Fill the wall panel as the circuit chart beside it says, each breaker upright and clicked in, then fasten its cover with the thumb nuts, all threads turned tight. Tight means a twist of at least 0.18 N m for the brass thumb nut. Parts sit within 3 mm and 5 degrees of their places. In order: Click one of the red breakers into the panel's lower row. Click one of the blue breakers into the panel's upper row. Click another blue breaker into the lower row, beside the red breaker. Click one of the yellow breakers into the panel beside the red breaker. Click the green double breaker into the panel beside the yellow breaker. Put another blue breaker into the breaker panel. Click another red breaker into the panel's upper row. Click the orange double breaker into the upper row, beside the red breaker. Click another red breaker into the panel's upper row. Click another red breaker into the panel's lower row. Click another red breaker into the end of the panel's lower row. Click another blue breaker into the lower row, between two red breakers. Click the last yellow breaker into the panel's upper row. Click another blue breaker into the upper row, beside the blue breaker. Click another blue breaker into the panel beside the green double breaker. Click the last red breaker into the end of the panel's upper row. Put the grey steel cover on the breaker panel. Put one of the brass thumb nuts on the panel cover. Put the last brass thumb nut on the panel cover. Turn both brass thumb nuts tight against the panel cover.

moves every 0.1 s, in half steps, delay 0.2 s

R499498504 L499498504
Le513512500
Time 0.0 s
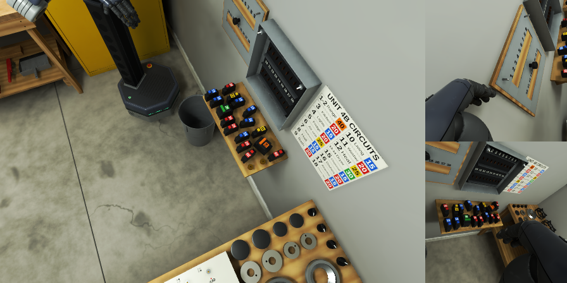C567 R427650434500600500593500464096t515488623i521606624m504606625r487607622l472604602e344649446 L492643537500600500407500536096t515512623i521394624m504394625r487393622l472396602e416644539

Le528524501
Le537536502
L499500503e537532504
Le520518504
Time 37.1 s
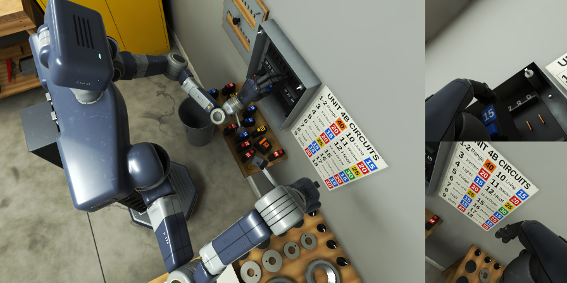C567 R558662282500600500590500544096t515488623i524605624m506606625r490540566l479539560e493662230 L566681388591500540501600497068t515495625i524413625m507412625r490457556l478458551e467706426

L527496516
L511498509
L501498504
hold
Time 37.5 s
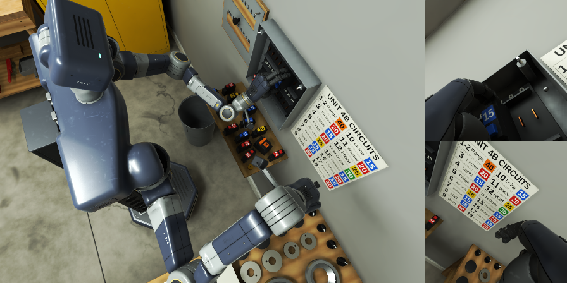C567 R558662282500600500590500544096t515488623i524605624m506606625r490540566l479539560e493662230 L573681391592500540501600497068t515496625i524413625m507413625r490457556l478458551e470702425

L501498504
L504498505t509432472m498533490r500500499
L512498511
L521498518
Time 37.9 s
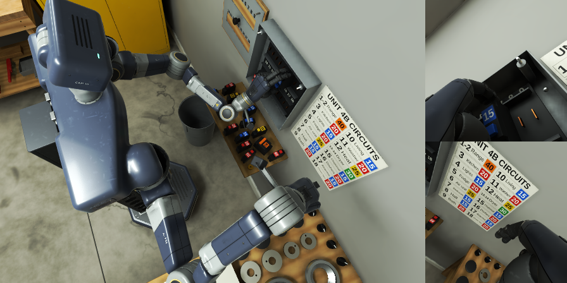C567 R558662282500600500590500544096t515488623i524605624m506606625r490540566l479539560e493662230 L573681391592500540501600497068t515496625i524413625m507413625r490457556l478458551e470702425

L524498519
L522500520t506431473m501531491
hold
L519500517
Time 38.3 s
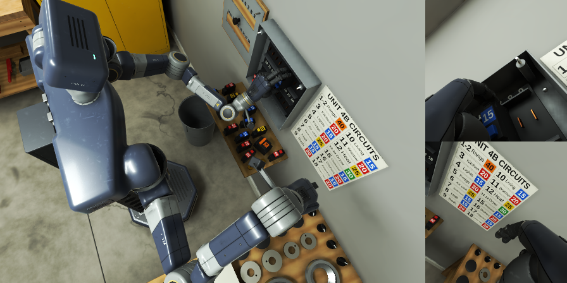C567 R557662281500600500590500544096t515488623i524605624m506606625r490540566l479539560e493662230 L574680391592500540501600497068t516497624i522415625m504415624r490457556l478458551e471701425

L503500508
L487500500
L484500497
hold
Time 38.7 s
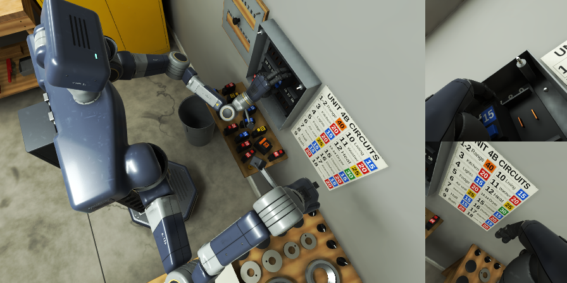C567 R558662282500600500590500544096t515488623i524605624m506606625r490540566l479539560e493662230 L573680391592501540501600497068t516497624i523414625m506414625r490457556l478458551e471702425

hold
hold
hold
hold
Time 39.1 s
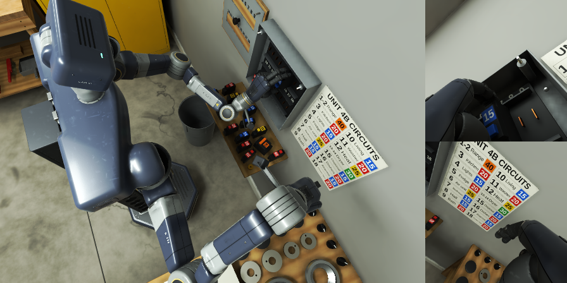C567 R559663282500600500590500544096t515488623i524605624m506606625r490540566l479539560e493662230 L573681391591500540501600497068t516496624i523414625m506414625r490457556l478458551e470702425

L489500498t503446486i498527496m500525494
L490500497t501480499i500509500m500509499
Lt500501500i500499500m500499500
L488498496t500503500i500498500m500499500
L476498491t499503500i499498500m500498500
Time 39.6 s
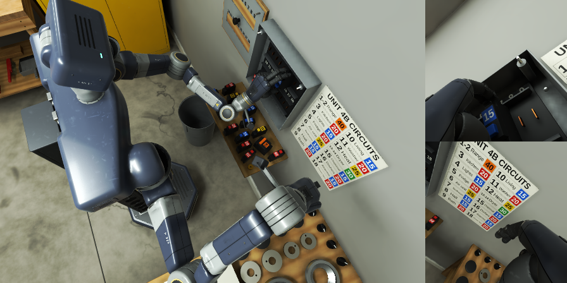C567 R559663282500600500590500544096t515488623i524605624m506606625r490540566l479539560e493662230 L573681391591500541501600497069t516496624i523413625m506413625r490457556l478458551e470702425

L463500485t500503499i500497500m500497500
L447504482499498503500t500510499i500489500m500488500r500502504l501502503
L433512485498496505500t499513498i500487500m500483500r500501504l500501503e476522510
L431528503491494511500t499512499r500502507l501502506
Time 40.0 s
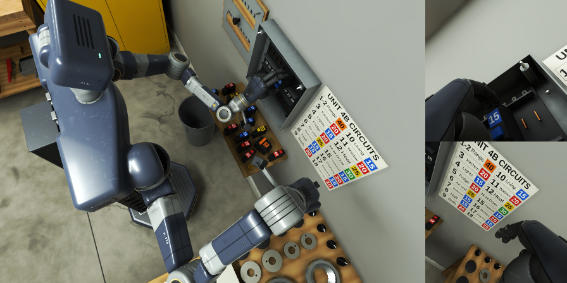C567 R558662282500600500590500544096t515488623i524605624m506606625r490540566l479539560e493662230 L569681389592500540501600497075t516500624i523410625m506410625r490457556l478458551e468704426

L436544524488490519500t499505500i500494499m500493500l500501503
L442556539485486524500t500501500r500500504
L446562546482484527500r500500502l500500502
L446566546483484529500r500500502e449534505
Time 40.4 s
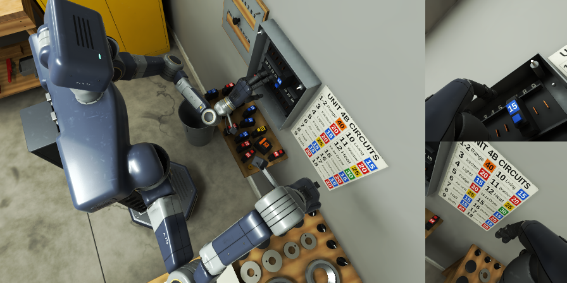C567 R558662282500600500590500544096t515488623i524605624m506606625r490540566l479539560e493662230 L555687390589511544492599491096t515513622i523396625m506394625r490459562l479460556e460711429

L446566546483484529500r500500502e449530505
L447564548482484527500r500500502l500500502e448530501
L448564550482484527500e444528498
L448564550483488529500e439524502
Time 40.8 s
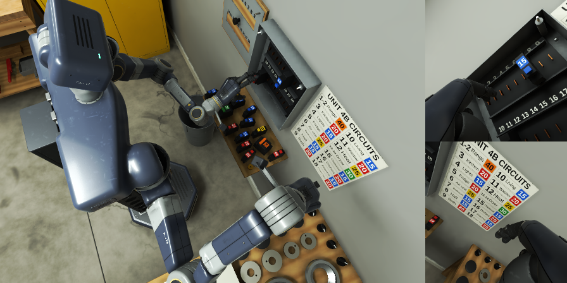C567 R558662282500600500590500544096t515488623i524605624m506606625r490540566l479539560e493662230 L543703400578536551473593476096t515513623i523395624m506393626r490459565l478460558e448719430

L450564551483492529500l501501501e434518510
L453566554483502529500e426506524
L454566556481508530500e418492537
L453566559481512530500e419478547
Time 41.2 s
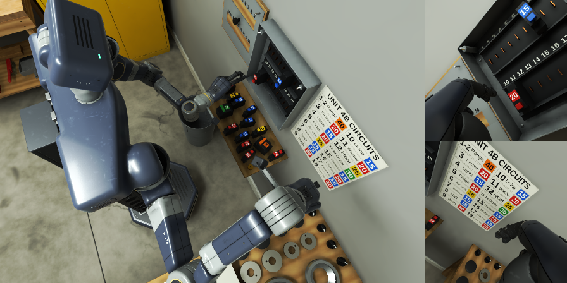C567 R558662282500600500590500544096t515488623i524605624m506606625r490540566l479539560e493662230 L532718411563558551457581462096t515513623i523395624m506393626r490459566l478461560e434724431

L455566558483514529500e423466552
L455566558481514530500e427456553
L454566556481514530500e435448550
L454566556483514529500e442442548
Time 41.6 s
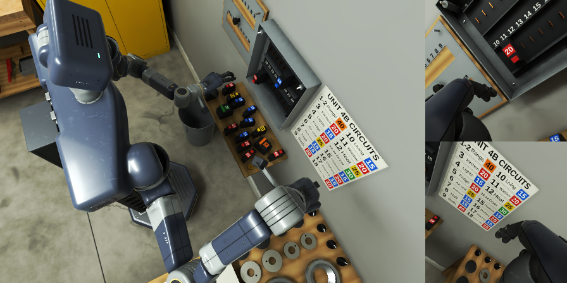C567 R558662282500600500590500544096t515488623i524605624m506606625r490540566l479539560e493662230 L522734423552577537436564457096t515513623i523395624m506393626r490459566l479461560e416720441

L458562555482512527500e454440544
L466548543486508520500e471450531
L478532527490506514500e484464522
L488514513
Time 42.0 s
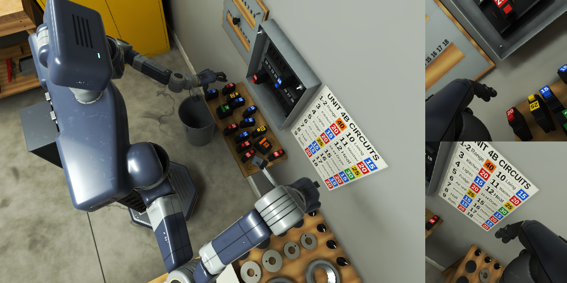C567 R558662282500600500590500544096t515488623i524605624m506606625r490540566l479539560e493662230 L512749434536591521420542457096t515513623i523395624m506393626r490459566l479461560e403708451

hold
hold
hold
L498500501
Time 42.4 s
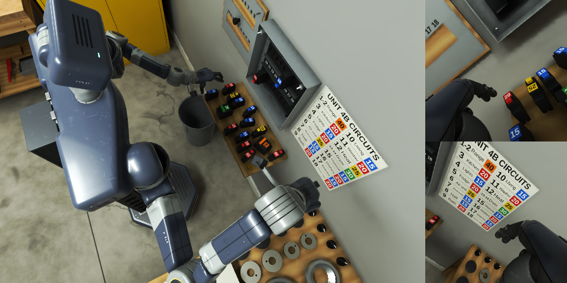C567 R558662282500600500590500544096t515488623i524605624m506606625r490540566l479539560e493662230 L509754438531594516416535457096t515513623i523395624m506393626r490459566l479461560e400703454

hold
hold
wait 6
L501530502491500518500t500490502i500504501m500504500
L503562503483502536500t500482502i500512501m500512500
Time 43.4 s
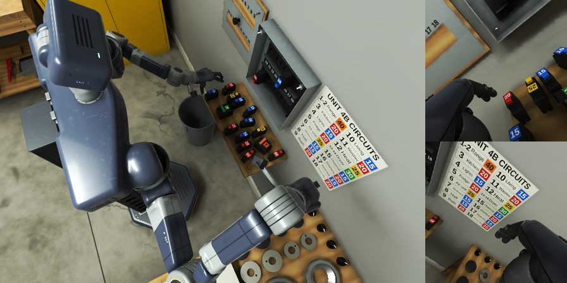C567 R558662282500600500590500544096t515488623i524605624m506606625r490540566l479539560e493662230 L509754438531594516417535457096t515513623i523395624m506393626r490459566l479461560e401703454

L506570504480502539500i501513501
L505562502483500536500t500488500i501511500m500511500e570468520
L502542499489500523500t500496500i500509500m500512500e551478512
L498524501495498510500t500493500i500502500m500503500r500500499l500500499
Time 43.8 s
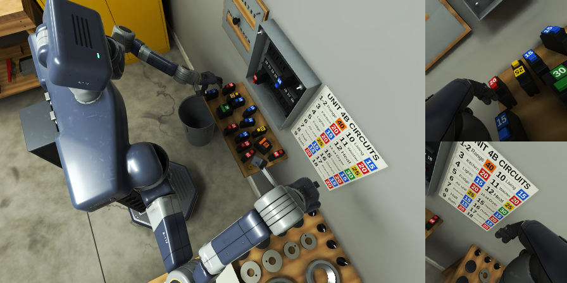C567 R558662282500600500590500544096t515488623i524605624m506606625r490540566l479539560e493662230 L509765438511599506411512456078t515498625i523406626m506403626r490459566l479461560e411698458

Lt500490500i499502500m500501500r500500498l500499498
Lt500485500i500503500m500501500
Li500506501m500504500r500500498l500499498
Lt501486500i500508501m500506500r500500498
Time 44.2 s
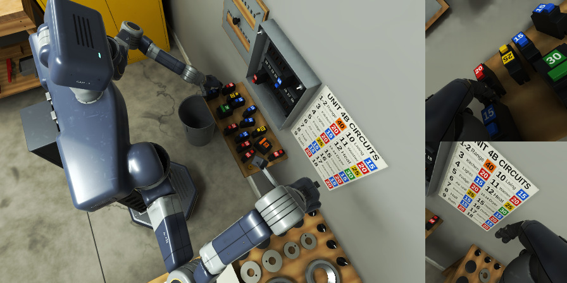C567 R558662282500600500590500544096t515488623i524605624m506606625r490540566l479539560e493662230 L510771438500600500411500455072t515495624i524409626m506408626r490459565l479461559e418696460

Lm500507499
L497488499502502495500t501485499i499509500m500508499l500500499
L495474498504502488500t501483499i499509500r500500499
L495456498510500480500
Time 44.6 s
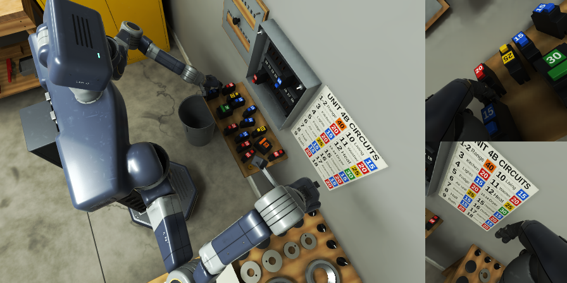C567 R558662282500600500590500544096t515488623i524605624m506606625r490540566l479539560e493662230 L509771438500600500411500455070t515494625i524408626m506408626r490459563l479460557e418696460

L493444498514500472500t501480498i499510500m500508499
L494438496516500467500e447524482
L497440492518500466500t502478498i499511500m500510499r500500499l500500499e450528477
L504448488516500467500e459538468
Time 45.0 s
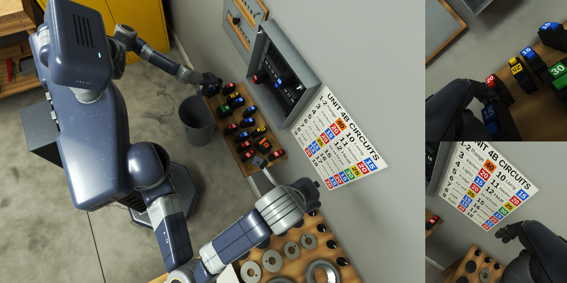C567 R558662282500600500590500544096t515488623i524605624m506606625r490540566l479539560e493662230 L509763438514599507412516456070t515494624i524409625m506408625r490459562l479460556e409699458

L513454483515500465500t502476498i499513500m500511499e468544462
L520456478517502464500
L521458476518502466500t501473497i499514500m500512499r500499499
L521460476516502467500
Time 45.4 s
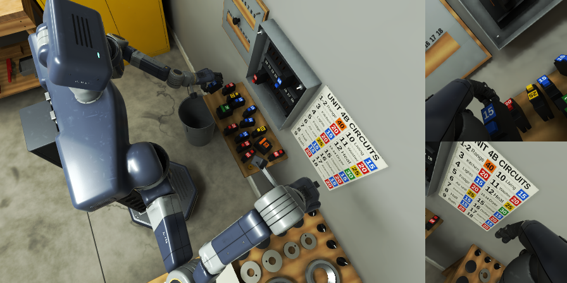C567 R558662282500600500590500544096t515488623i524605624m506606625r490540566l479539560e493662230 L511751436539590519420544459070t516493624i524409625m506409625r490460562l478460556e400706451

L522460478515502465500t502471496i499515500m500513499
L522460478517500464500t502470496
L524460477517500464500t502469495i499516500m500514498l501500499e513530470
L524460477517502464500t502468495i499517500m500515498e520522478
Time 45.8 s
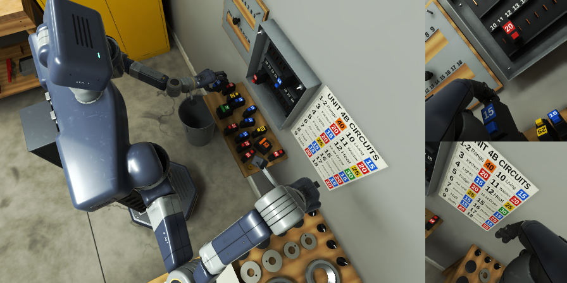C567 R558662282500600500590500544096t515488623i524605624m506606625r490540566l479539560e493662230 L518741431561574529434567467069t515493624i524409625m506409625r490459561l478460555e397716442

L524462477517502464500t502467495
L524462477517502464500t502466494i499518500m499516498r499500499
L524460477518502466500t502464494
L522460478516502467500
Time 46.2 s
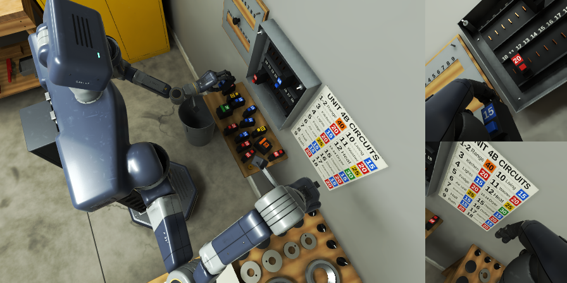C567 R558662282500600500590500544096t515488623i524605624m506606625r490540566l479539560e493662230 L524732426578551537454586477069t515493624i524409625m506409625r490459561l479460555e401722436

L522460478515502465500t503462493i499520500m500518498
L524462479517502464500
L525464481516500467500t503460491i499521499m500519497l500499499
L530470488512500473500
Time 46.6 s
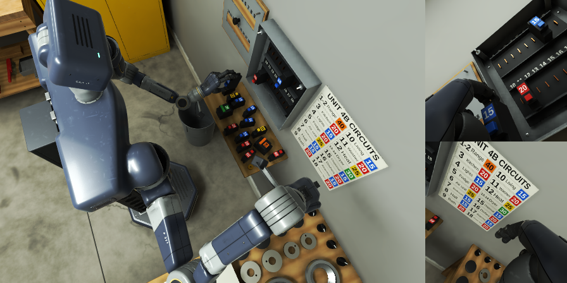C567 R558662282500600500590500544096t515488623i524605624m506606625r490540566l479539560e493662230 L530722421588525540477597489069t515493624i524409625m506409625r490459560l479460555e409725433

L535478496510502480500t503458491i498522499m499520497r500499499
L532486506507500489500t503457490
L522492509501500496500t503456490i498523499m500521497
L509498507t504455489i499524499
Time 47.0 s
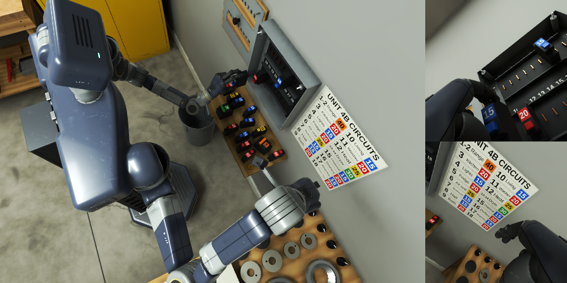C567 R558662282500600500590500544096t515488623i524605624m506606625r490540566l479539560e493662230 L538715418591502541498600499069t515493624i524409626m506409625r490459560l478459554e421726431

L499498504t504454488m500522496r500500499
Lt504452487i499525498
L496498501
Lt504451486i498526498m499524496l500500499
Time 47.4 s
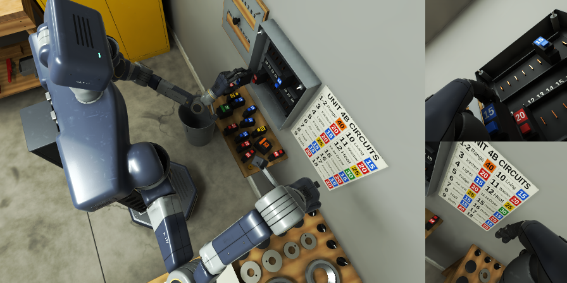C567 R558662282500600500590500544096t515488623i524605624m506606625r490540566l479539560e493662230 L541715419591500541500600500068t516493624i524409626m506409625r490458559l478459554e425726432

L505500507
L516500516502502499500t504449485i498527498m499525496
L528498520t504448484i498528497m500525495
L539498520500500500500
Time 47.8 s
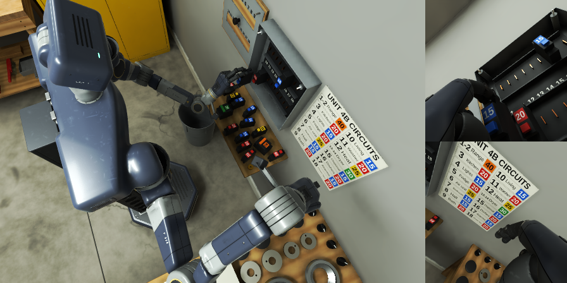C567 R558662282500600500590500544096t515488623i524605624m506606625r490540566l479539560e493662230 L542715420591500541500600500068t516493624i524409626m506409625r490458558l478459553e425726432

L543500521t505446483i498529497m500526495r500499499
L541498522t505445482i498530497m499527495
L534496520
L526496514t505443480i498531496m500528494
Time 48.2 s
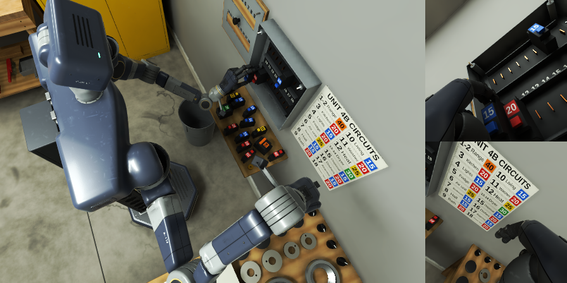C567 R558662282500600500590500544096t515488623i524605624m506606625r490540566l479539560e493662230 L552715425592500540500600500068t515493625i524409625m506409625r490458558l478459553e433723433

L513498508
Lt505442479i498532496m500529494r500500499l501499499
Lt506441478
Lt506440477i498533496m499530493
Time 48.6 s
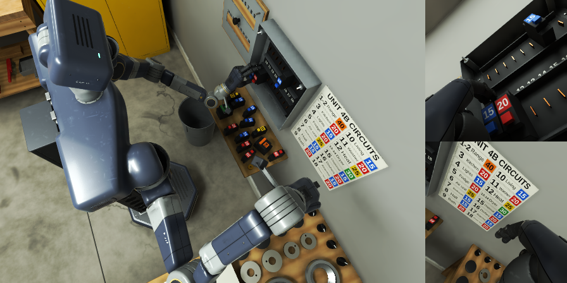C567 R558662282500600500590500544096t515488623i524605624m506606625r490540566l479539560e493662230 L557715427592500540500600500068t515493625i524410625m506409625r490457557l478459552e439720434

L501500504t506439476
L512500511
L520498516t506438474i498535495m499532492
L521498518t507436473
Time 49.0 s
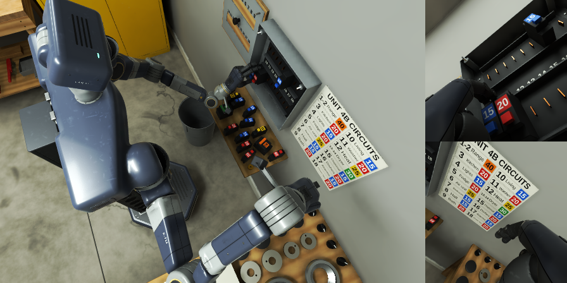C567 R558662282500600500590500544096t515488623i524605624m506606625r490540566l479539560e493662230 L557715427592500540500600500068t515492624i524410625m506409625r490457557l479458552e440720434

L521500518
hold
L516500516
L501500508
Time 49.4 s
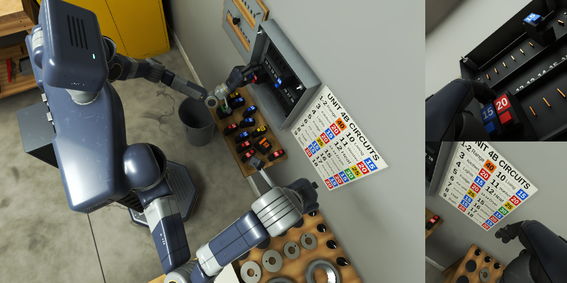C567 R557662281500600500590500544096t515488623i524605624m506606625r490540566l479539560e493662230 L557714427592500540500600500068t515493624i524410625m505410625r490457557l479458552e441720433

L487500498
L484500497
L486500496
hold
